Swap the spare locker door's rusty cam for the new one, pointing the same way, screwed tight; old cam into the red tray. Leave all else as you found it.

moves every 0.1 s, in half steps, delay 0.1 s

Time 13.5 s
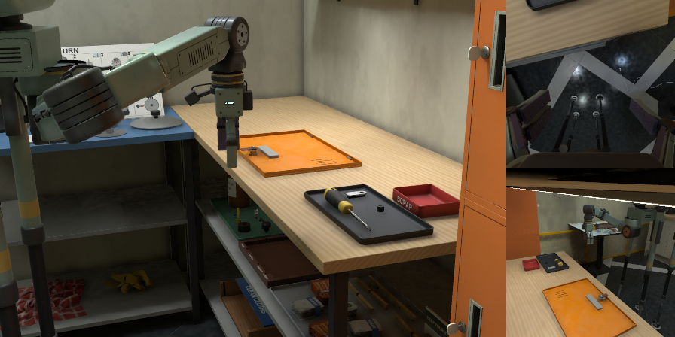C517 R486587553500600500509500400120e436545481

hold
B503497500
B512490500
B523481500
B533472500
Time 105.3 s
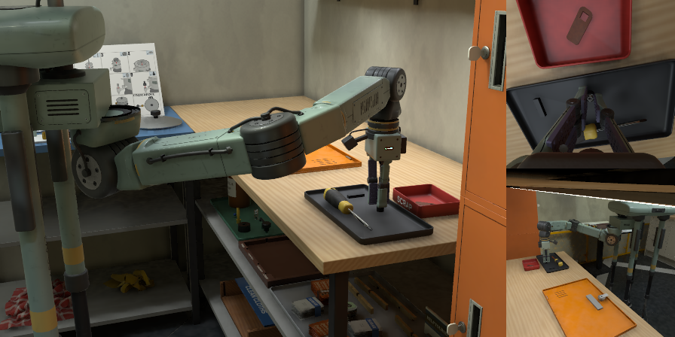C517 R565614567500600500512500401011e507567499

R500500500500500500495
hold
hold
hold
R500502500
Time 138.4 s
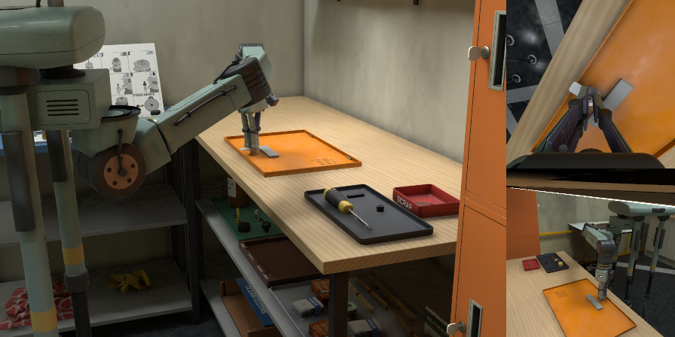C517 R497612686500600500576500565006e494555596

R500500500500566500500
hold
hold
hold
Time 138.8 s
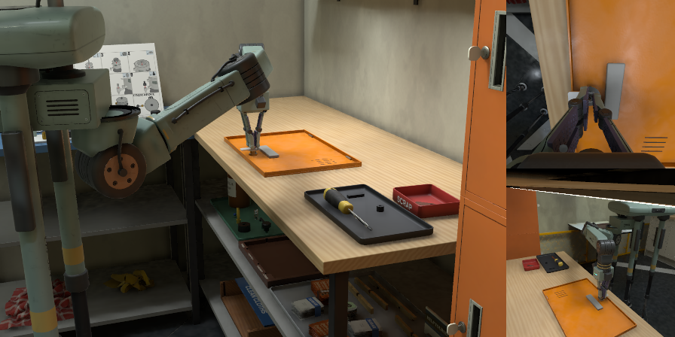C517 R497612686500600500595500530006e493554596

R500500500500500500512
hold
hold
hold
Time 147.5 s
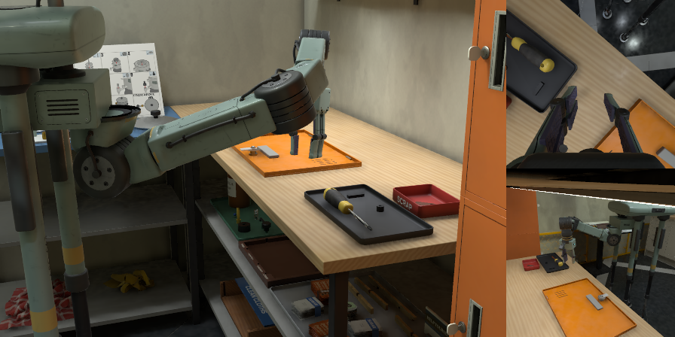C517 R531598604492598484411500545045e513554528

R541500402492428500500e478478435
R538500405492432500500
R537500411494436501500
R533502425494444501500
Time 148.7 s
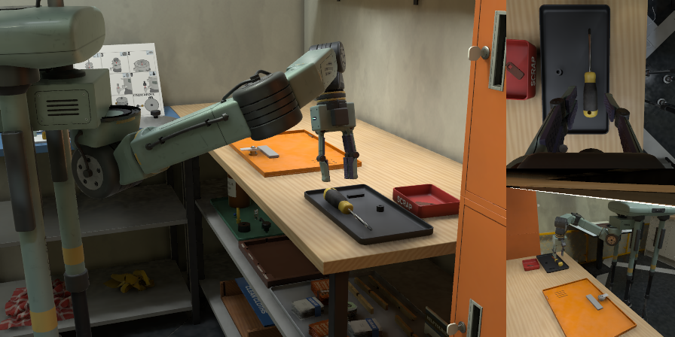C517 R544602574508597475404500471045e505551506

hold
R500512502
R500524502500498500500
R500536500500496500500
R500542500
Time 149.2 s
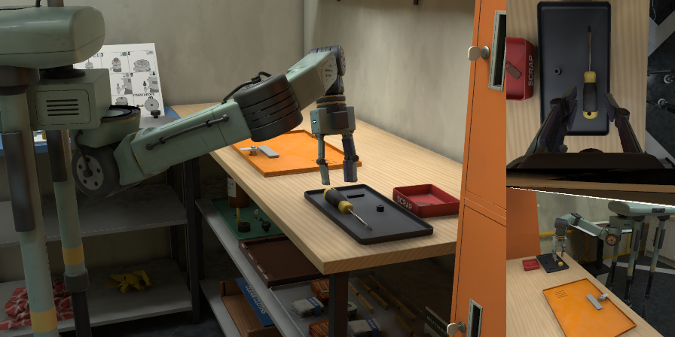C517 R543605574508597475405500470045e505553505

R500540500
R500532502
R500522500
R500516500
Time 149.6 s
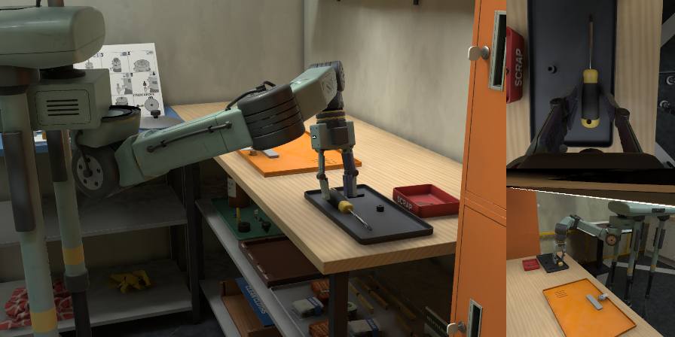C517 R543613574508597475405500469045e507557505

R500510500
R500506500
hold
hold
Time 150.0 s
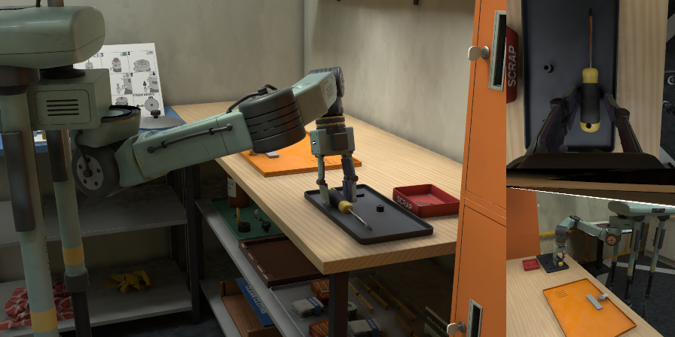C517 R544615574508597475405500469045e507557505

hold
R500500500500500500460
R500500500500500500460
R500500500500500500460
R500500500500500500460
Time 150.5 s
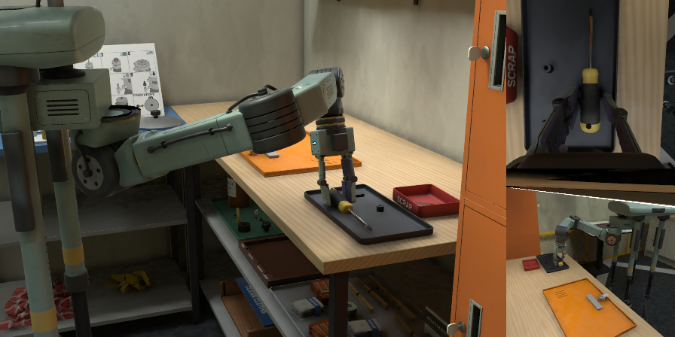C517 R544615574508597475405500469034e507557505

hold
hold
hold
hold
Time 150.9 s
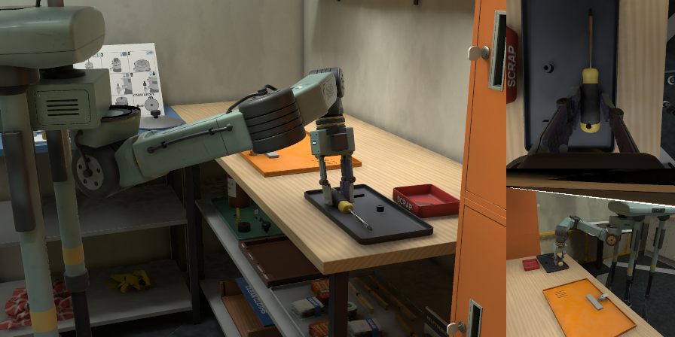C517 R544615574508597475405500469032e507557505

R500498500
R500492500
R500484500
R500474500
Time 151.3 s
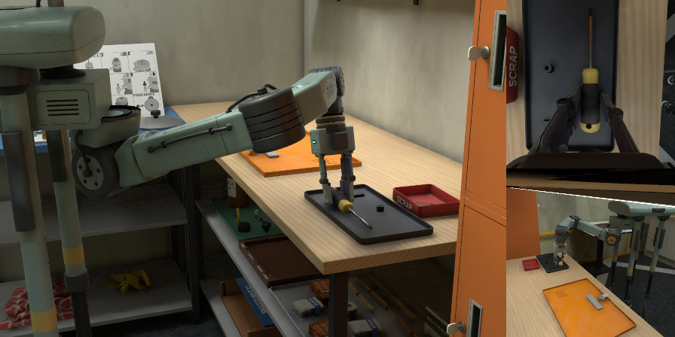C517 R544614574508597476405500469032e506557505

R500464500
R500456502
R492448521505498505500
R477438555514494511500
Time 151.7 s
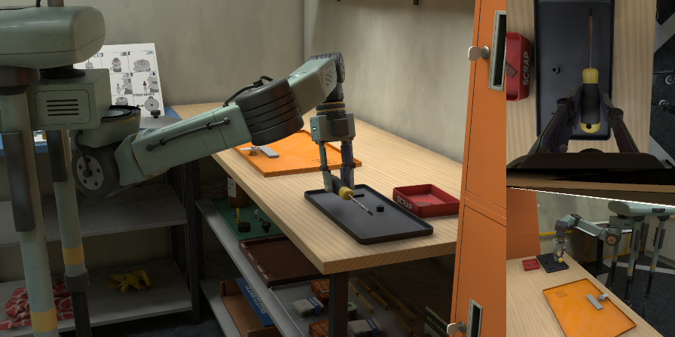C517 R543605576507597477405499469032e506553506

R466436581522492514500
R461438598525490517500
R460444604529490520500
R459444606530488522500
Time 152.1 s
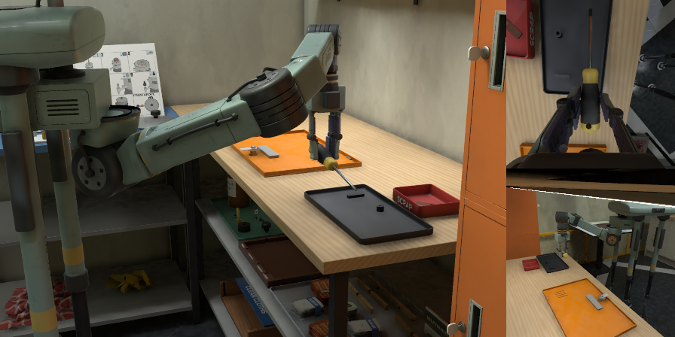C517 R535591596495600496408494461032e509552516

R459444606532488522500
R461446607532490522500
R464450605532490522500
R463450609536488523500
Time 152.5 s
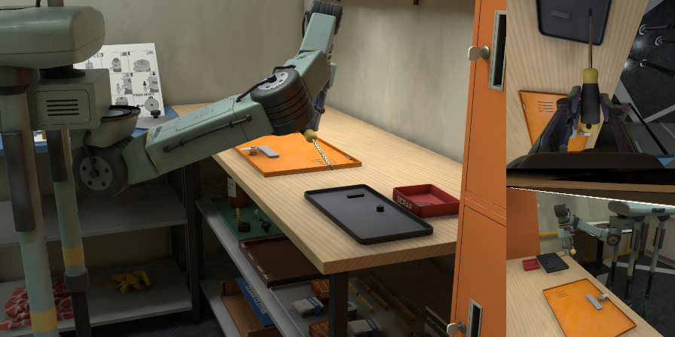C517 R526579619478596518413489451032e513555529

R465454611538486524500
R466456614538486526500
R470462616539488528500
R471468621543486529500
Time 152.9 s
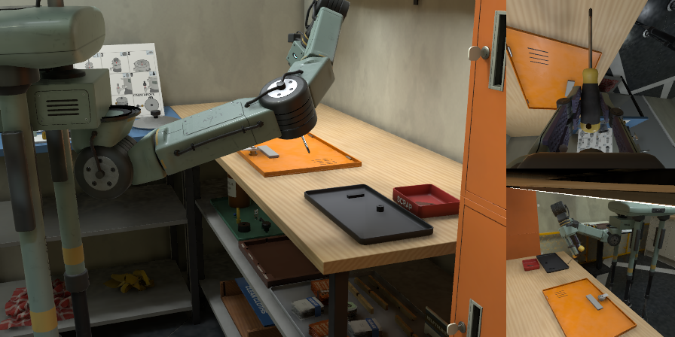C517 R519569644457581540421488439032e516561545

R473476619543486529500
R475484621543486529500
R479492620543486529500
R483498611542488526500
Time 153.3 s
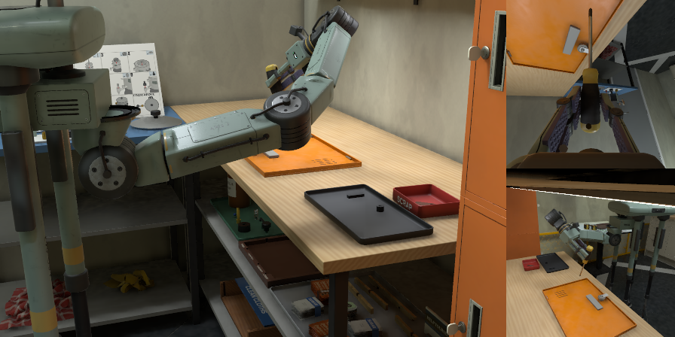C517 R513565671436553555432493427032e515573565

R487506591534492523500
R490512573527492517500
R495516548518496512500
R498522520
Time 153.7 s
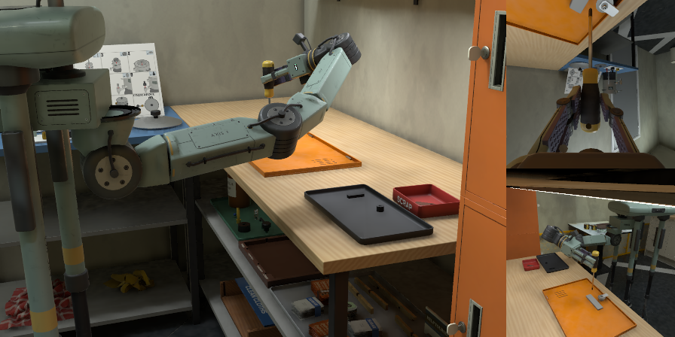C517 R511567687426532559437499422032e510580579

R501518504502500500500
R500512500
R500506500
hold
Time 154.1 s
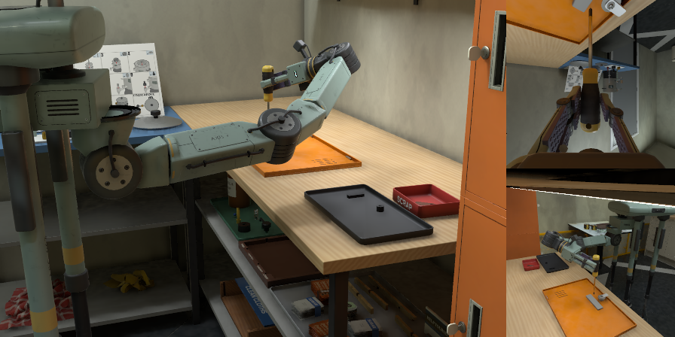C517 R511570687426531560437500422032e511583579

hold
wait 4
R491502496500496500500
R481504494500488500500
R469504492500480500500
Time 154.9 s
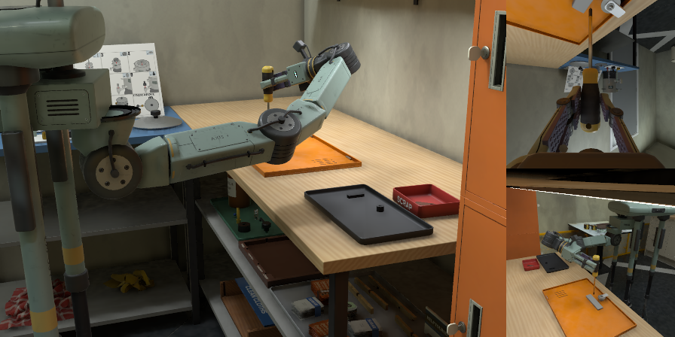C517 R509571687425531558439500421032e510583580

R461506491500476500500
R459510490500476500500
R465514491500478500500
R478518496500486500500
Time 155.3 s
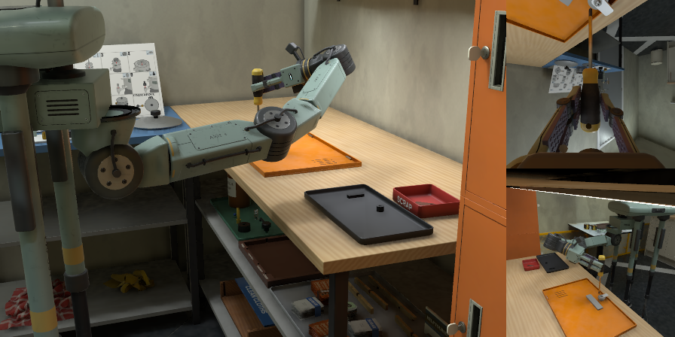C517 R501572685416531545453500412032e507582586

R490518498
R498516500498498500500
R500512500
hold
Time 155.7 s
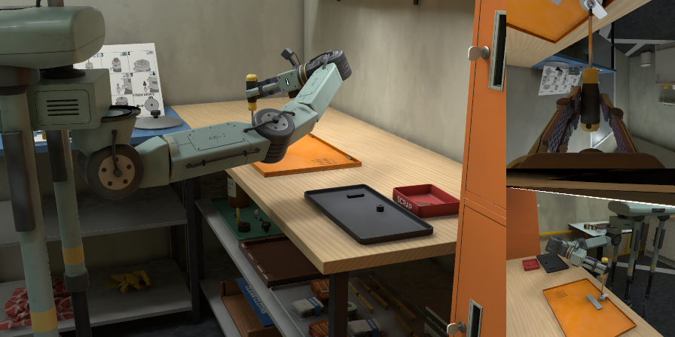C517 R499576685414532540457499410032e507584587

R500504498
hold
hold
hold
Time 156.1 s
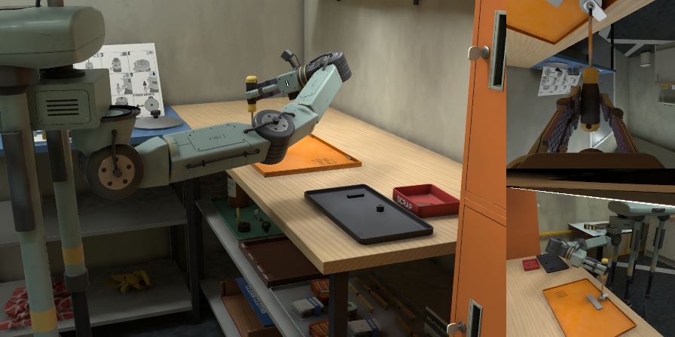C517 R499576684414531540457500410032e507585586

R500504500500508500500
R500506498500522500500
R500508498500530500500
R500508500498534500500
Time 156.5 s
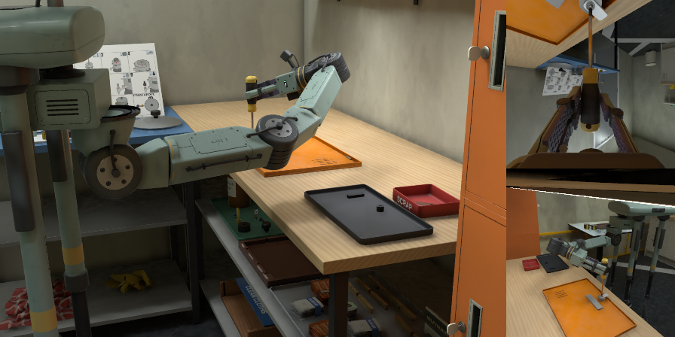C517 R499576684419531549448500415032e512590576

R498510498498536498500
R498510498498536498500
R500510498498534500500
R500510500496534499500
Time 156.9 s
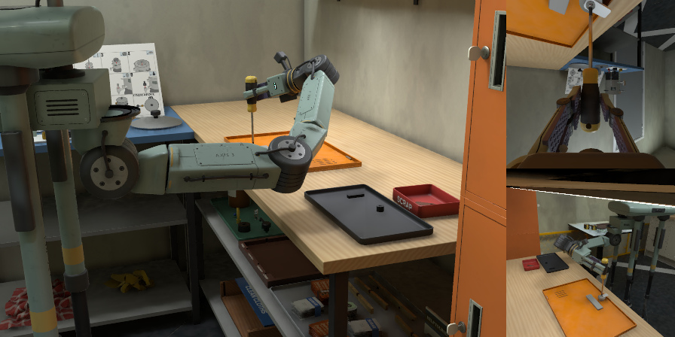C517 R499576684435530569427500431032e516596561

R500512500496534499500
R496512499496534497500
R496512499496534497500
R500512500496534499500
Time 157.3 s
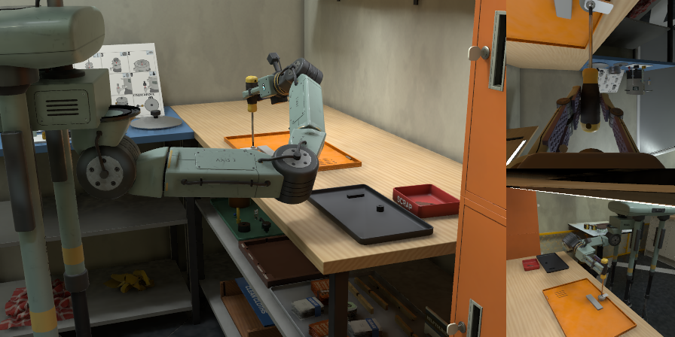C517 R498576683454530584412500452032e519594548

R498510500496526499500
R498510500
hold
hold
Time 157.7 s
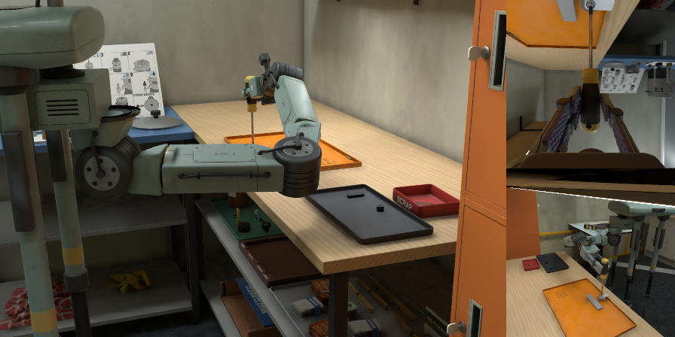C517 R498576683467530590406500466032e519589543

R500512500496508499500
R500512500496522499500
R498512498496532499500
R498510500494536499500
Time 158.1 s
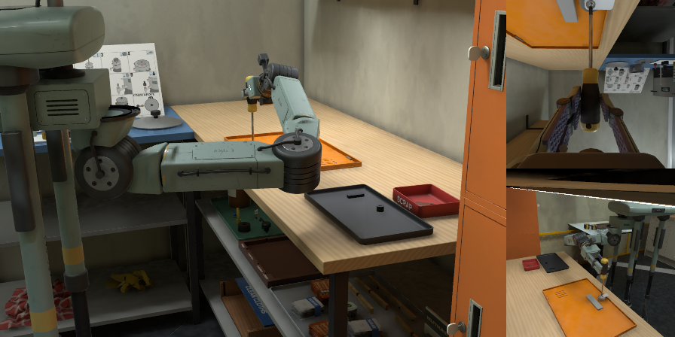C517 R498577683477529593403499476032e519579538

R496510499494534499500
R496512497496534499500
R498512498496534501500
R500510502495536503500
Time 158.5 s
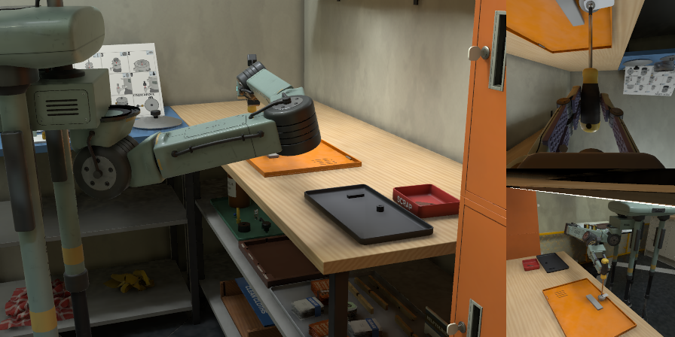C517 R496577683501530595400501501032e518569537

R500512502495538503500
R498512502498538502500
R500510502498538502500
R502510502497538504500
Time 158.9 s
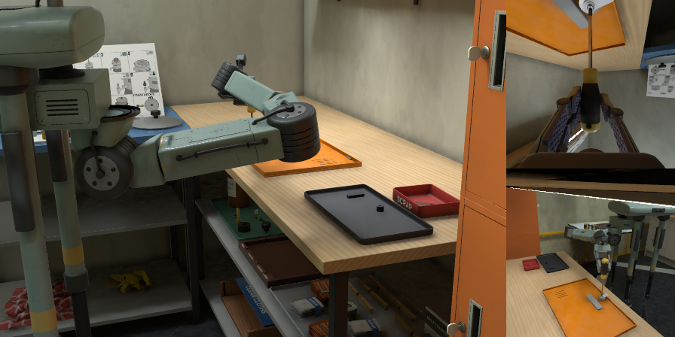C517 R496577683525530592404501526032e518572547

R504510503497530504500
R502510502498518502500
hold
hold
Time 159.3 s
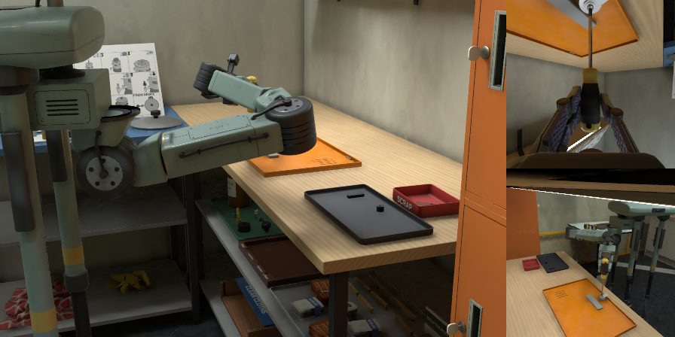C517 R495577683538531587408500540032e517570552

R504510501498494502500
R504508501498486502500
R504504501498488502500
R502498500
